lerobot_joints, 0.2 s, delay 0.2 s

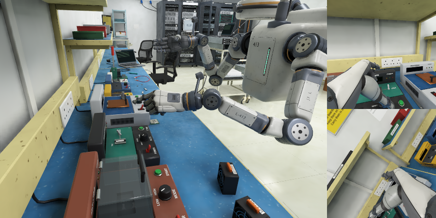R joints 2 36 31 143 -132 65 -74, 436 -246 378, 71 71 -1, 70 -70 -15, 96, tips 15 -12 123, 21 106 124, 4 106 125, -13 107 122, -28 104 102. L joints 20 23 -22 103 27 -34 41, 564 59 168, 46 -63 -63, -86 -13 -49, 72, tips 15 13 123, 16 -106 124, 7 -44 74, -10 -40 66, -22 -40 59. Torso joints 576. Camera 672 702 428, -22 -90 -38, -97 23 2
{"right_j1.pos": 1.9, "right_j2.pos": 36.3, "right_j3.pos": 31.2, "right_j4.pos": 143.1, "right_j5.pos": -131.7, "right_j6.pos": 64.7, "right_j7.pos": -74.1, "right_grip.pos": 100, "right_thumb_x.pos": 14.9, "right_thumb_y.pos": -12.0, "right_thumb_z.pos": 123.1, "right_index_x.pos": 21.1, "right_index_y.pos": 105.6, "right_index_z.pos": 124.2, "right_middle_x.pos": 3.9, "right_middle_y.pos": 106.3, "right_middle_z.pos": 125.3, "right_ring_x.pos": -12.6, "right_ring_y.pos": 106.7, "right_ring_z.pos": 121.6, "right_little_x.pos": -28.2, "right_little_y.pos": 104.3, "right_little_z.pos": 102.2, "left_j1.pos": 20.4, "left_j2.pos": 23.0, "left_j3.pos": -22.1, "left_j4.pos": 103.5, "left_j5.pos": 26.9, "left_j6.pos": -34.3, "left_j7.pos": 41.4, "left_grip.pos": 75, "left_thumb_x.pos": 15.2, "left_thumb_y.pos": 12.6, "left_thumb_z.pos": 122.9, "left_index_x.pos": 15.6, "left_index_y.pos": -105.6, "left_index_z.pos": 123.8, "left_middle_x.pos": 6.6, "left_middle_y.pos": -43.6, "left_middle_z.pos": 74.2, "left_ring_x.pos": -9.8, "left_ring_y.pos": -40.3, "left_ring_z.pos": 65.8, "left_little_x.pos": -21.8, "left_little_y.pos": -39.7, "left_little_z.pos": 59.1, "t1.pos": 575.8}

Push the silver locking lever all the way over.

{"right_j1.pos": 1.9, "right_j2.pos": 36.3, "right_j3.pos": 31.1, "right_j4.pos": 143.1, "right_j5.pos": -131.8, "right_j6.pos": 64.7, "right_j7.pos": -74.0, "right_grip.pos": 100, "right_thumb_x.pos": 14.9, "right_thumb_y.pos": -12.0, "right_thumb_z.pos": 123.1, "right_index_x.pos": 21.1, "right_index_y.pos": 105.6, "right_index_z.pos": 124.3, "right_middle_x.pos": 3.9, "right_middle_y.pos": 106.3, "right_middle_z.pos": 125.3, "right_ring_x.pos": -12.6, "right_ring_y.pos": 106.7, "right_ring_z.pos": 121.6, "right_little_x.pos": -28.2, "right_little_y.pos": 104.3, "right_little_z.pos": 102.2, "left_j1.pos": 15.2, "left_j2.pos": 25.3, "left_j3.pos": -19.0, "left_j4.pos": 107.7, "left_j5.pos": 28.0, "left_j6.pos": -29.0, "left_j7.pos": 41.6, "left_grip.pos": 75, "left_thumb_x.pos": 15.2, "left_thumb_y.pos": 12.6, "left_thumb_z.pos": 123.1, "left_index_x.pos": 15.5, "left_index_y.pos": -106.4, "left_index_z.pos": 123.8, "left_middle_x.pos": 6.6, "left_middle_y.pos": -43.6, "left_middle_z.pos": 74.3, "left_ring_x.pos": -9.8, "left_ring_y.pos": -40.0, "left_ring_z.pos": 65.8, "left_little_x.pos": -20.8, "left_little_y.pos": -38.7, "left_little_z.pos": 60.0, "t1.pos": 575.9}
